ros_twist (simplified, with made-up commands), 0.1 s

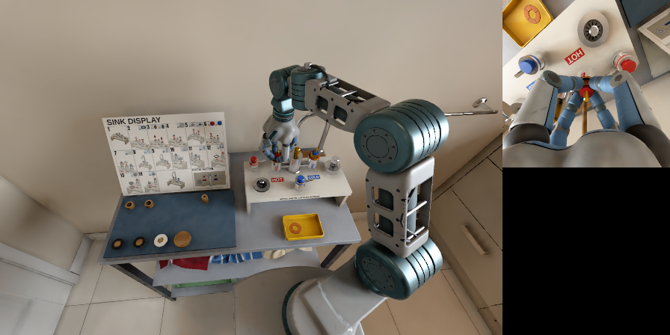R 511 23 192, 0 0 -100, 98 19 0, 18, tips 0 -18 156, 19 0 157, 0 19 157, -18 0 157. Base. Head -5 50. Camera 17 156 725, 64 -6 -77, -9 -100 0

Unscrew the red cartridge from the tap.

twist: {linear: {x: 0.000, y: 0.000, z: 0.000}, angular: {x: 0.02, y: 0.01, z: 1.93}}
gripper: {position: 0.003}
thumb: {thumb_x: 0.000, thumb_y: 0.000, thumb_z: 0.000}
index: {index_x: 0.000, index_y: 0.000, index_z: 0.000}
middle: {middle_x: 0.000, middle_y: 0.000, middle_z: 0.000}
ring: {ring_x: 0.000, ring_y: 0.000, ring_z: 0.000}
cmd_vel: {linear: {x: 0.000, y: 0.000}, angular: {z: 0.00}}
head: {pan: 0.00, tilt: 0.00}
